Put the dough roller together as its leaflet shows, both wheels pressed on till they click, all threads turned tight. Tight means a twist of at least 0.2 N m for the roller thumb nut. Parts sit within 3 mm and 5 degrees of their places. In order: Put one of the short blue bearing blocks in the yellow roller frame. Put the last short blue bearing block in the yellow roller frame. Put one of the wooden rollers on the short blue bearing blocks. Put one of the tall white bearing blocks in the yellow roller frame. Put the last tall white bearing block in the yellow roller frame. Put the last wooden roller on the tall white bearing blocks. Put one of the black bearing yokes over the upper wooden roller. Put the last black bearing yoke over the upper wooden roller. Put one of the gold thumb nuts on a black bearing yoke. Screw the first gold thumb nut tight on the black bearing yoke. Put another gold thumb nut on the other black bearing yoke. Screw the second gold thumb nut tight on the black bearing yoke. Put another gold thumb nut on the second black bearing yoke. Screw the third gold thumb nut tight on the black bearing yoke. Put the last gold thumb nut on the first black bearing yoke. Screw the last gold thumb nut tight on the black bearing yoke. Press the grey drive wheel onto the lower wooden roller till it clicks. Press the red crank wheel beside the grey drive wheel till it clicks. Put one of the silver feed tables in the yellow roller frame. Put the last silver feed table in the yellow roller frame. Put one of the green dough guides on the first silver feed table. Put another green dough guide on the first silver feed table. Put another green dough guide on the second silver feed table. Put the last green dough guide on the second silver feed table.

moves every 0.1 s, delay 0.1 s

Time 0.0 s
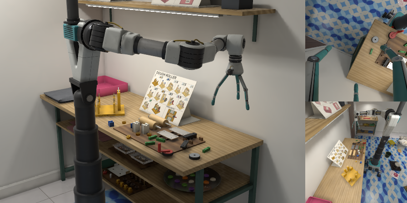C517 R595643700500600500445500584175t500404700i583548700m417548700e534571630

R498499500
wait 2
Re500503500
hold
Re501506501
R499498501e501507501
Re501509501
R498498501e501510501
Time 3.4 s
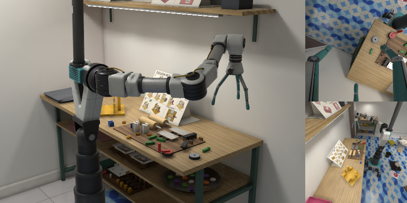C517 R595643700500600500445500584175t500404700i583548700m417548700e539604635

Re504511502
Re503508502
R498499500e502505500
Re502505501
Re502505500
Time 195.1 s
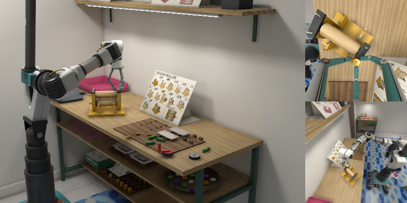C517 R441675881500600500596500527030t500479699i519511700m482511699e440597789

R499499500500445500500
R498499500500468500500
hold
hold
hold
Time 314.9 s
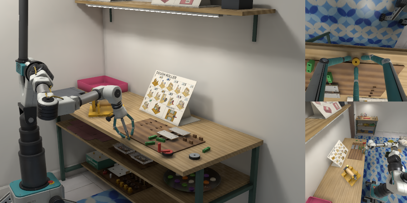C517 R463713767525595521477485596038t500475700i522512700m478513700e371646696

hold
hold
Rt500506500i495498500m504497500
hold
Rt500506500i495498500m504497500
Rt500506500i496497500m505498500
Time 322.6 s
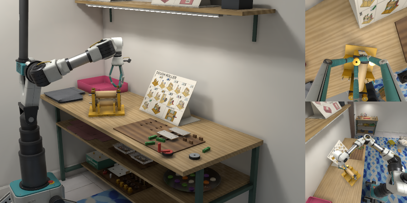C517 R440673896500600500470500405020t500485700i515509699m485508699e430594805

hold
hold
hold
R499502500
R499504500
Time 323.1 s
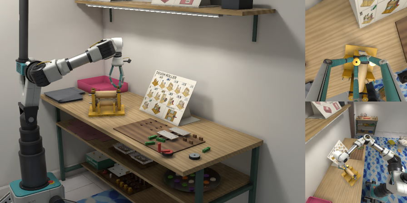C517 R439673896500600500470500405020t500485700i515509699m485508699e430594805

R499505500
hold
R498502500
R498501500500501499500
R499501500500508500500
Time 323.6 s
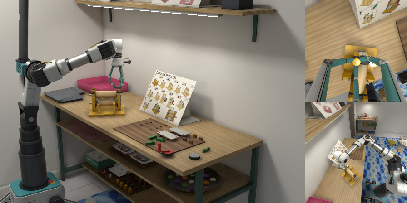C517 R439674896500600500470500405020t500485700i515509699m485508699e430595805

R499500500500518500500e499498500
R499500500500537500500t500510497i487492495m512494496
R499500500500554500500t500512496i485491494m513492495e495488502
R499500500500567500500t500513496i483491494m515491495
R499500500500573500500m514491495e493484504
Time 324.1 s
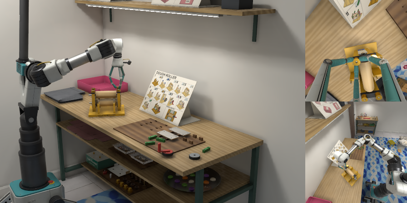C517 R440674896500600500434500425020t500485699i515508699m486509699e429593805

R499501500500575500500
R499500500500576500500e492484505
R499500500500577500500e491483505
R499500500500577500500
R498500500500577500500e489482506
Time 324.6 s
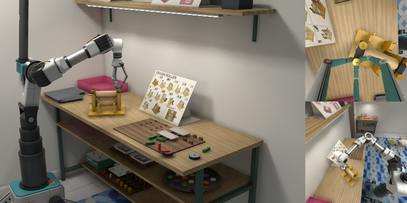C517 R440674896500600500401500516020t500485699i515508699m486508699e426587806

R498500500500576500500e488481507
R498500500500576500500
R498500500500576500500e485479509
R498500500500576500500
R498500500500577500500
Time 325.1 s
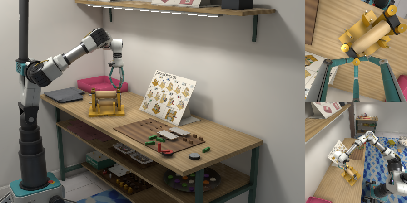C517 R440675896500600500464500593019t500485699i515508699m486508699e421579808

R498500500500577500500e492491507
R498500500500577500500e498498502
R498501500500576500500
R498500501500576500500e501502501
R498500501500576500500e501502500
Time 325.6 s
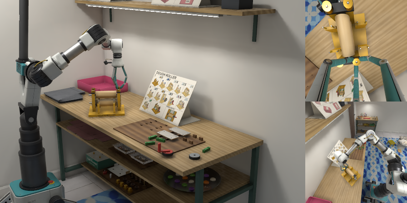C517 R440675895500600500562500579019t500485699i515508699m486508699e417574810

R498500501500576500500e501502502
R498500501500576500500e501502500
R498500501500577499500t501513496i483492494m514491495e503504500
R498500501500577499500
R499500501500577500500e503504500
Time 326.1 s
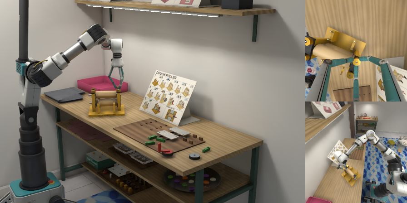C517 R439675895500600500599500487019t500485699i515509699m486508699e417574811

R499500501500576500500
R499501501500573500500t501510496i485493495m512492495
R499500501500553500500t501511496i484492494m514491494
R499500501500531499500t501512496i483491494
Rt501510497i485493495m512493496
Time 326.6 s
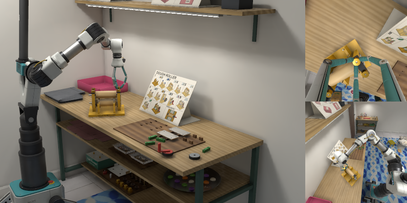C517 R439675896500600500550500413019t500485699i515509699m486508699e416572812

R499500500500505500500t501508498i488494496m509494497
Rt501509497i487493495m510494496
Rt501508498i487493496
Rt501506498i490495497m507495497
R499499500500499500500t500502499i497498499m503498499
R500498500500498500500t500499500i500501500m499500500
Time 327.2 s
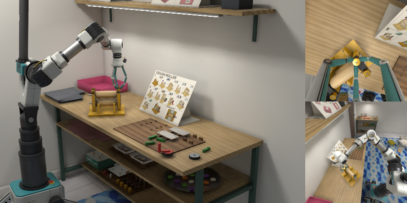C517 R439675896500600500544500410020t500485699i515509699m485508699e415571812

R500498500500495500500t500499500i501501500m499501500
R500498500500492499500t500499500i502501500m498501500
R499499500500483499500t500498500i502501500
R498499500500473500500t500497500i503501500m498502500
R498500500500455500500i501501500m499501500e513515494
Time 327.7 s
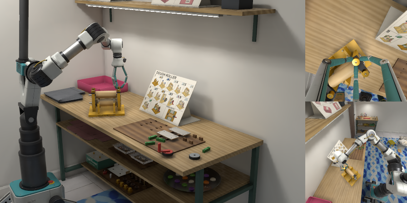C517 R440674896500600500551500414026t500482700i517510699m483509699e416572812

R499500500500440500500t500497500
R499500500500429500500e517522491
R498500500500424500500
R499499500500421500500e517525492
R498499501500421500500i501500500
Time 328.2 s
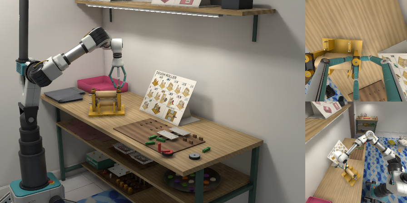C517 R440674896500600500597500474030t500478700i518511699m481510699e421579808

R499499500500421500500e513522494
R498500500500421500500
R499499501500420500500e511521496
R499499500500420500500
R499500500500420500500e509519498
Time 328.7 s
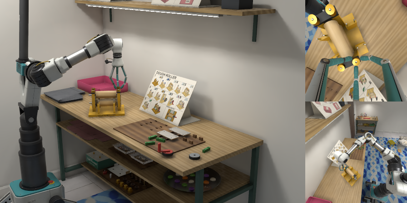C517 R440674896500600500569500573031t500478700i519511699m481510699e426587805

R499500500500420500500
R499500500500421500500e507517498
R498499501500421500500
R498499501500420499500e506516499
R498500501500420499500
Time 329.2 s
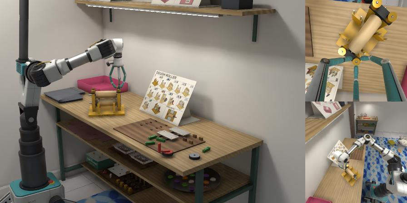C517 R440674896499600500468500595031t500478700i519511699m481510699e430594804

R499500500500420500500e505514500
R499500500500420500500
R499499500500421500500
R498500500500421500500e504514501
R498500500500421500500
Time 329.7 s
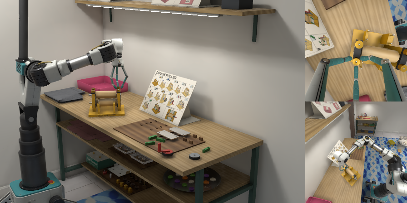C517 R440674896500600500401500516031t500478700i519511699m481510699e432600804

R499500500500424499500
R499499500500444499500
R498499500500467500500
R498499501
hold
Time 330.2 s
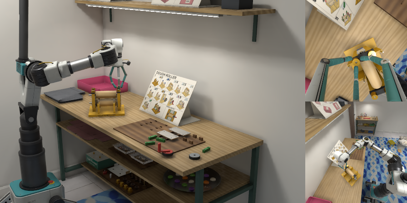C517 R440674896500600500425500434031t500478700i519511699m481510699e433605804

hold
hold
R499500500500501499500t500503500i498499500m502499500e500499499
R499500500500502499500t500505500i496498500m504498500e499496499
R499500500500504500500t500505500e500499498
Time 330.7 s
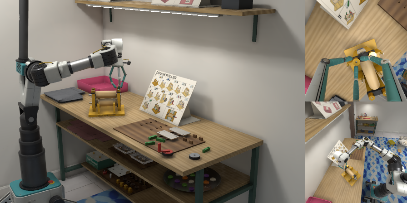C517 R440674896500600500427500431028t500480699i518511699m482510699e433605804

R498499500500506500500t500505500i496498500m504498500e500500501
R498500500500509500500t500505500i496498500m499500500
R499499501500516500500t500502499i498499499m502499499
R498500500500533500500t500506498i492495497m509494497e499496500
R498500500500552500500t500510496i486492495m516491495
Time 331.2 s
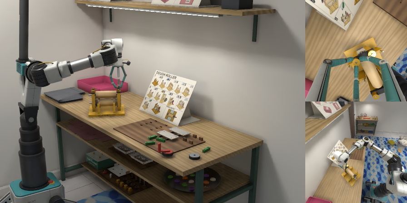C517 R440674896500600500419500441022t500484700i516509700m484510699e433604804

R498500500500566500500i486494495m514491495e497489501
R498500500500573500500i485495495m512491495
R499499501500575500500
R498499501500576500500t500510497m512490495e496488502
R498499501500577500500t500512496i483494494m514489494
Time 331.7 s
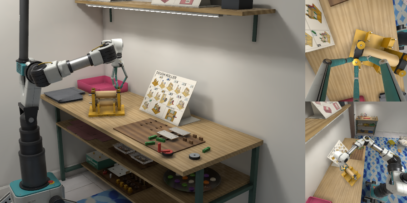C517 R440675896500600500403500526020t500485699i515508699m486509699e432600804

R499499501500577500500e495486501
R499499501500577500500t500513495i481493493m516488493
R499499501500577500500t500514495i480492493m517488493e494485501
R499499501500577500500
R499499501500577500500e493484502
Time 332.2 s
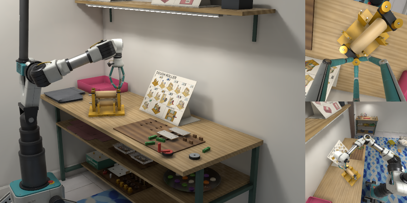C517 R440675896500600500474500596019t500485699i515508699m486509699e430595804

R499499501500577500500
R499499501500577500500e492483504
R499499501500577500500
R499499500500577500500e491482505
R499499500500576500500
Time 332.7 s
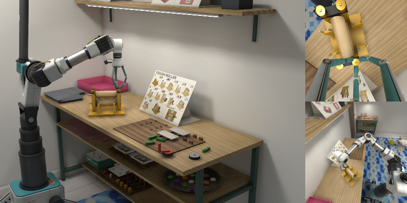C517 R440675896500600500570500571019t500484699i514508699m486508699e427588806

R499499500500576500500e489481506
R499499500500577500500
R499499500500577500500e487481509
R499499500499577500500
R499499500499577500500e484480511
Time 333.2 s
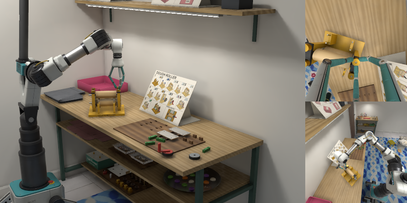C517 R440675896500600500597501476019t500485699i514508699m486508699e422580808

R498499500500577499500
R498499500500573499500e482479512
R498499500500553499500m518487492
R499499500500531500500
hold
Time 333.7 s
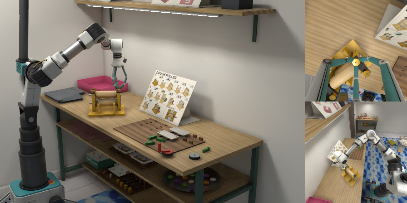C517 R440675896500600500540500408019t500485699i514508699m486508699e416572812

hold
hold
hold
R498499500500499500500t500511497i486493495m514491495
R498499500500498500500t500504499i495498498m505497498
R498499500500495500500t500499500i501500500m499500500
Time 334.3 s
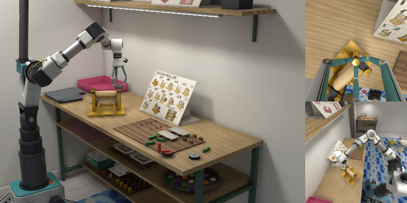C517 R440675896500600500533500406020t500484699i514508699m485508699e415571812

R498499500500492500500t500499500i501501500m499501500
R498499500500484500500t500498500i501501500m499501500
R498499500500473500500t500498500i501501500m498501500
R499499500500455500500t500498500i502501500e511513494
R499499500500438499500
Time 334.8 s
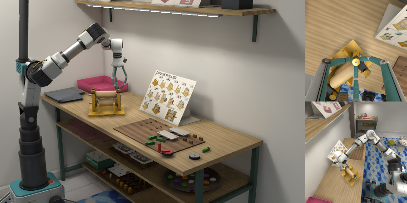C517 R440675896500600500547500412025t500482699i516510699m483509699e416573811

R499500500500427500500t500499500m499501500
R498500500500422500500t500499500e518525491
R499500500500420500500t500498500i501500500
R499499501500419500500e515524493
R499499500500418500500
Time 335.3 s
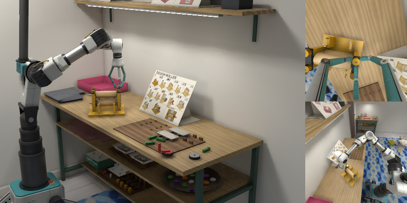C517 R440675896500600500599500486029t500479699i518510699m482511700e422580808

R499499500500418500500e513523495
R499500500500418500500
R499499501500419500500e510521495
R498500500500419500500e509519498
R498500501500419500500
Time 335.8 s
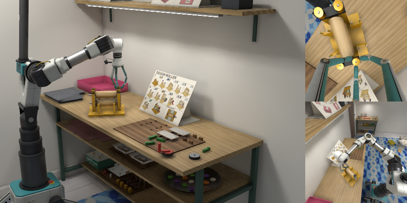C517 R440674896500600500557500582030t500478699i519510699m481511700e427589805

R499499500500419500500e508519498
R498500500500418500500e507517500
R499499500500418500500
R498500500500418499500
R498500500500419499500e506517499
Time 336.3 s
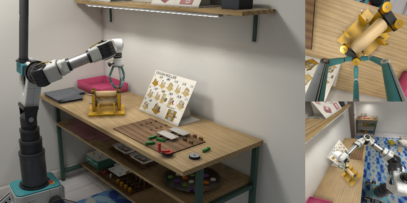C517 R440674896499600500452500588030t500478699i519510699m481511700e430595804

R499500501500419500500
R499499501500418500500e504514501
R499499501500418500500
R498499500500418500500e503511500
R498500500500423500500
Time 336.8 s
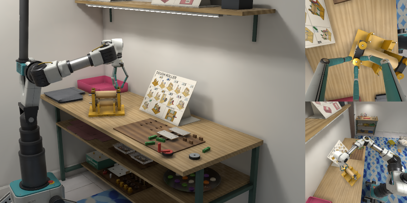C517 R440674896500600500400500497030t500478699i519510699m481511700e432601804

R499499500500443499500
hold
hold
R498499500500495500500
hold
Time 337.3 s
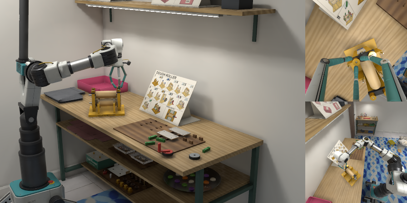C517 R440674896500600500426500433030t500478699i519510699m481511700e433604804

hold
hold
R499500501500501500500t500502500i498499500m503499500
R499501501500502500500t500504500i496498500m504498500
R499501501500504500500t500504500i496498500m504497500
R499500500500505500500t500504500i496498500m504497500
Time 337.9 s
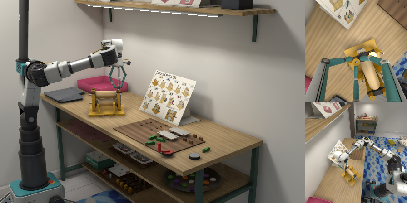C517 R440674896500600500427500432026t500480699i517510699m484510700e433605804

R498499500500509499500t500504500i499500500m500499500
R499499500500516499500t500501500i498499499m502499499
R498500500500534500500t500505498i491495497m509495497e499495499
R498500500500552500500t500511496i484491494m517490494
R498499500500566500500t500510496i486494495m514491494e497488499
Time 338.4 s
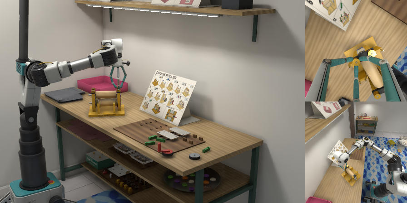C517 R440675896500600500416500446022t500483699i515508699m485509700e433604804

R498499500500572500500t500509497i486496495m513490495
R498499500500575500500i485497496e496488501
R498499501500576500500t500510497i484497495m513489494
R499499501500577500500t500509498i485497496m512490495
R499499501500577500500t500510497i484497495m513489494e495486502
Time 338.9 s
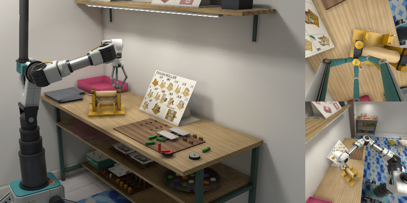C517 R440675896500600500407500536019t500484699i515506699m486509699e432599804

R499499501500577500500t500511496i482496494m515488493
R499499501500577500500t500513495i480495493m517487492
R499499501500577500500t500514495i479494492m518486492e494485503
R499499501500577500500i479495493
R499499501500577500500e492482504
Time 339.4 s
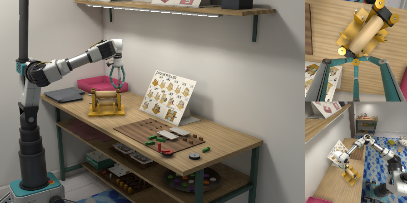C517 R440675896500600500484500599019t500484698i514506699m486508699e430594804

R499499501500577500500
R499499501500577500500
R499499500500577499500e491483504
R499499500500577499500
R499499500500576500500e489481506
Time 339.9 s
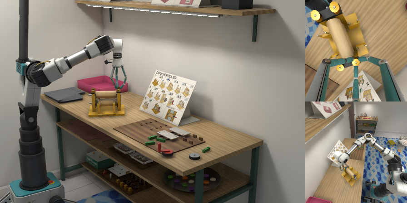C517 R439675896500600500577500563019t500484698i514507699m486508699e427587806

R499499500500576500500
R499499500500577500500e487480508
R499499500500577500500
R499499500500577500500e485480510
R499499499500577500500
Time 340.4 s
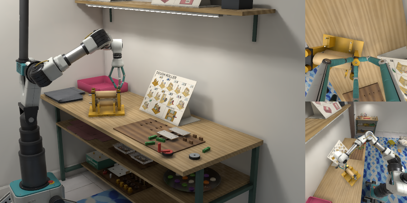C517 R440675896500600500594500466019t500484698i513507699m485508699e422579808

R499499499500573500500
R499499499500554500500e487486510
hold
R498499500t500511497i483497495m516489494
Rt500509497i485498495m514490494
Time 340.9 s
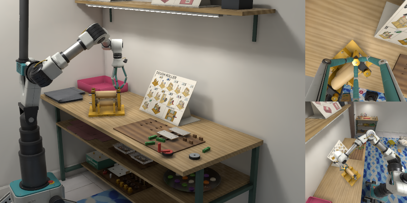C517 R440675896499600500536500407019t500484698i513507699m485508699e416572812

Rt500508498i486499496m514491495
Ri486498496m515490494
Rt500506498i490498497m511493496
Rt500502499i496499499m504497499
R498499500500498500500t500499500i501500500m499500500
R498499500500495500500t500499500i501501500m499501500
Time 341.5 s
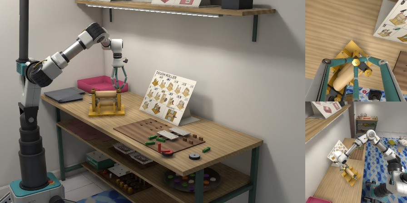C517 R440675896500600500533500405021t500483699i514508699m484508700e415572812

R498499500500492500500t500499500i501501500m498501500
R498499500500483499500t500498500i501502500m498501500
R498499500500473499500
R499499500500455499500
R499499500500439500500i502501500m499501500e517521492
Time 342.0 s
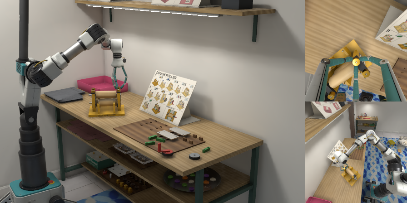C517 R440675896500600500552500414027t500480699i516510699m482510700e417573811

R499500500500427500500t500499501
R499499500500421500500i502501500e517524492
R499500500500419500500t500498500
R499499501500419500500t500499500i501500500e514523494
R499499501500419500500
